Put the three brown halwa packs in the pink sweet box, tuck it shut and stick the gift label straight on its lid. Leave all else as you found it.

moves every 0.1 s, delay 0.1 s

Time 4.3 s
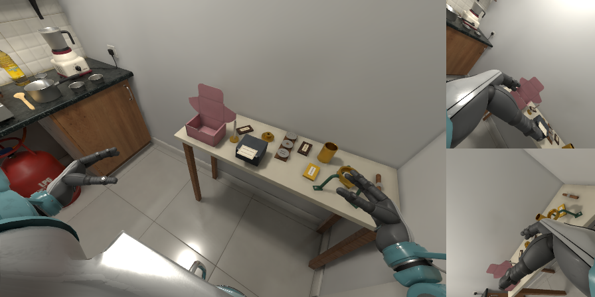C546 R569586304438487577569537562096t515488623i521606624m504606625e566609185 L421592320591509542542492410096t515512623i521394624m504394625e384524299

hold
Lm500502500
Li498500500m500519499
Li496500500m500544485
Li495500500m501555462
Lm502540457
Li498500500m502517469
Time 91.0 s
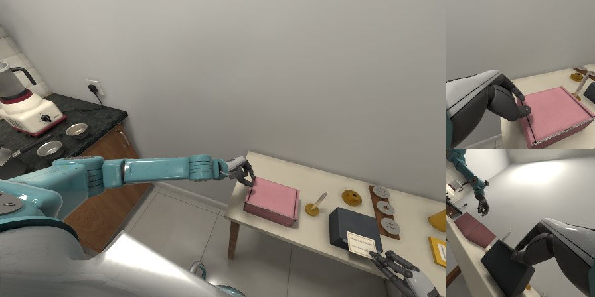C546 R607645279463553577477415548000t515538625i516554626m507544574e591601194 L521632335561577479468500405006t515469624i515438625m506457575e414584305

R499496502492500497500t503523490i505475488m500500497
R498492504486500494500t504531484i507470482m500500497
R497490505483500492500t503529485i506471483m500500497
R496489507482500492500t503529486i506469483m500500497
R496487508484500492500t503527486m500500497e518481485
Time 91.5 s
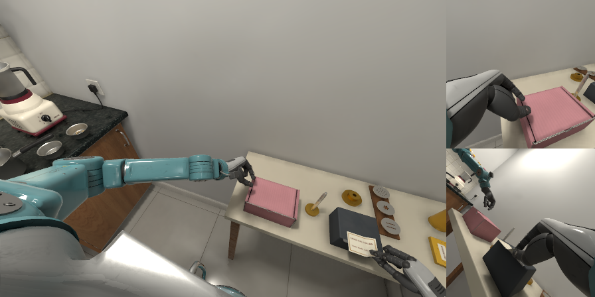C546 R606642281469570564470428563000t516542623i517551625m507544570e594597185 L521632335561577479468500405006t515469624i515438625m506457575e414584305

R497485509488500494500m500500497
R498482507t502528486i506470483m500500497
R498480505502500501500
R498477501506499503500t502530485m500500497
R498470498508499504500
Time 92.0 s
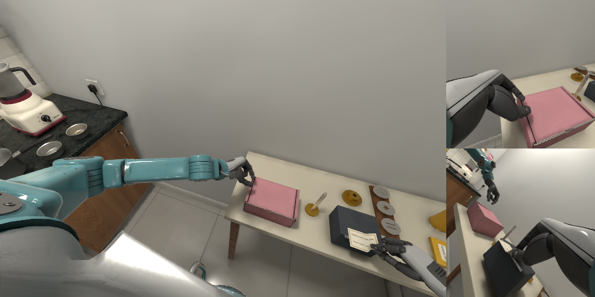C547 R605636284474579555466439572000t516540624i517549625m507544566e601590180 L521632335561577479468500405006t515469624i515438625m506457575e413584305

R495467499508500504500
R488469504508501503500t504529486m500501498
R474481516505503502500
R462486527504504502500
R456488530504504502500
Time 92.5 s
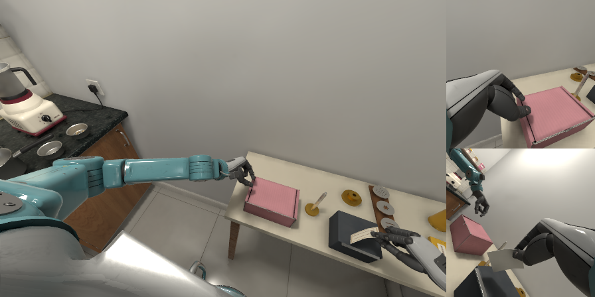C546 R597622289471571565471429565000t515541623i517549625m507545563e600590178 L521632335561577479468500405006t515469624i515438625m506457575e413584305

R456489529504504502500
R455492530504505501500e491514516
R454495533504505501500e491515522
R453500533504504501500e490516527
R453504532504504501500e487516529
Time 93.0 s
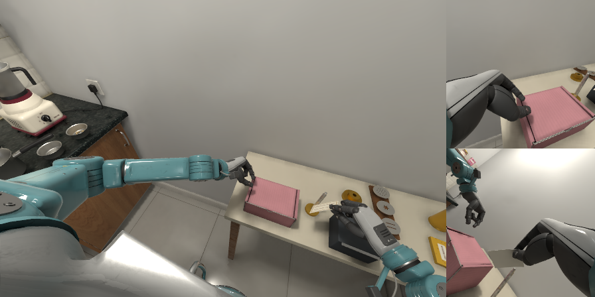C546 R573618305475565572479424562000t515541623i517549625m507545563e596596185 L521632335561577479468500405006t515469624i515438625m506457575e414584305

R454508530503505501500e479519529
R455510529503505501500e468521528
R454512529504504501500e454524526
R456512526504504501500
R473509516
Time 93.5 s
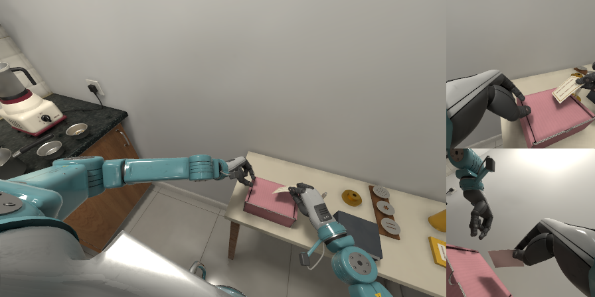C546 R548623321480560578485420558000t515541623i517549625m507545563e581607200 L521632335561577479468500405006t515469624i515438625m506457575e413584305

R490503505
Rt505529485i506471484
L501500500
hold
R500500500
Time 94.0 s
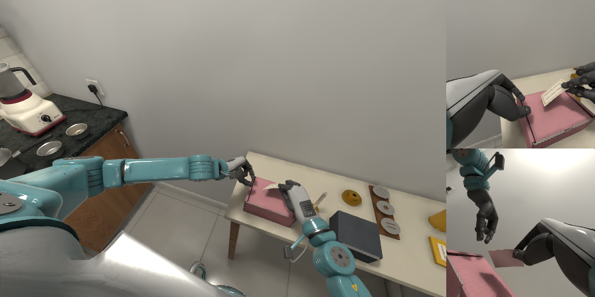C546 R544624324481559579486419557000t515541623i517550625m507545563e570611203 L521632335561577479468500405006t515469624i515438625m506457575e413584305

R501502501500499500500
R502504501500496500500
R502506501500493500500
R503507501500492500500
R503511499500494500500
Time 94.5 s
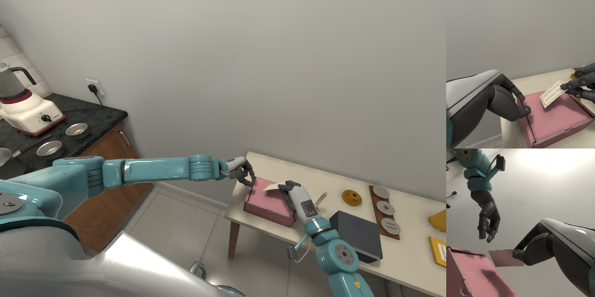C546 R544626324476559577482419556000t515541623i517550625m507545563e568611203 L521632335561577479468500405006t515469624i515438625m506457575e414584305

R503518496500497500500
R502523494
R502522493
R502519493
R502518494
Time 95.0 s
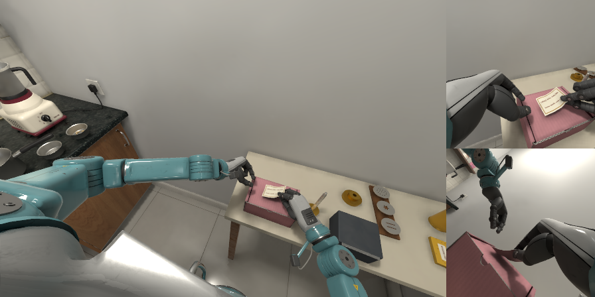C546 R546636322473559576480419555000t515541623i517550625m507545563e562612204 L521632335561577479468500405006t515469624i515438625m506457575e414584305

R501513496
R501506498
R500502499
hold
hold
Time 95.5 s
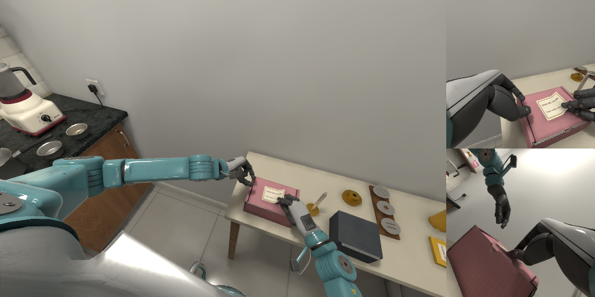C546 R546640320473559576480419555000t515541623i517550625m507545563e559612204 L521632335561577479468500405006t515469624i515438625m506457575e414584305

L520508493
L539515486
Rt506529485i506471484 L545518484
R501500500 L538518487
L522517491e524511494
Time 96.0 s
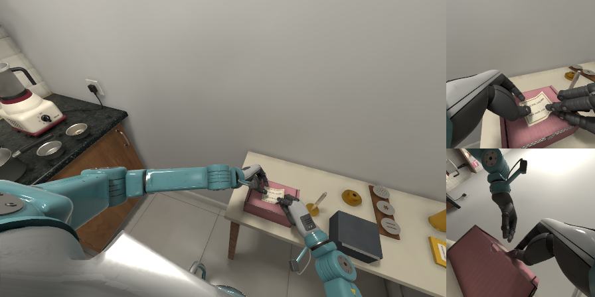C546 R546640320473559576480419555000t515541623i517550625m507545563e559612204 L534637331561577479468500405006t515469624i515438625m506457575e425591303

L509515496
L502508500
hold
Lt499499500
Lt499495499i500502500m500500499
Rt505523490i504478489 Lt500491498i501506499m500500497
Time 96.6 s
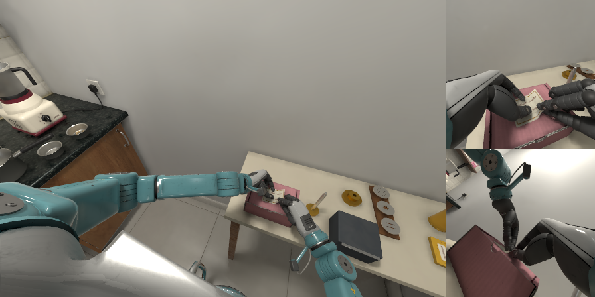C546 R546640320473559576480419555000t515541623i517550625m507545563e559612204 L540641329561576480468501405007t516469624i516439625m506457575e432594302

R500499500t501508497i501492497 L500505499i501507498
R500498500t500499500i500501500 Lt499495499i500503499m500500497
Rt500499500 Lt499498499i500499500m500500497
Rt501499500i500502500 L500504501t497505501i499493502m500500502
Rt501499499i500502500 Lt496506501
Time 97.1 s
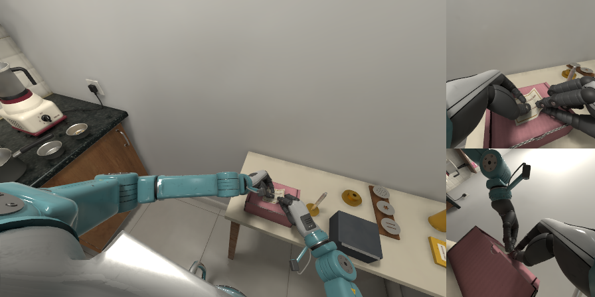C546 R546640320473559576480419555000t514539624i517551625m507545563e559612204 L540642329561576479468500405000t518464623i516444623m506456570e432594302

Rt501495499i499507500m500499502 Lt496506501i499493502
Rt501490500i499511500m500500502 Lt495506501i498492502m500500502
Rt501490500m500499507 Lt495506501i498492502
Rt502491501m500499504 Lt495506502i498491502
Rt502493501i499502500m500498505 Lt495506501
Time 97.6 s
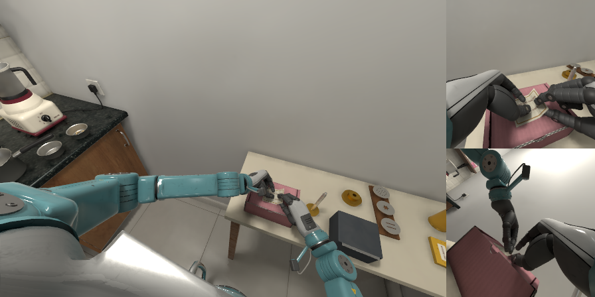C546 R546640320473559576480419555007t514531623i516561625m507544566e559612204 L540642329561576479468501405003t516467624i516441624m506457574e432595302

Rm500498504 Lt496505501i499491502
R500502499t502494501 Lt496505501i499492502
Rm500500502 Lt496505501i498492502
R502500496t503494501e507500495 Li498492502
R505497490t503494502m500501501e515498488 L499504500i498492501
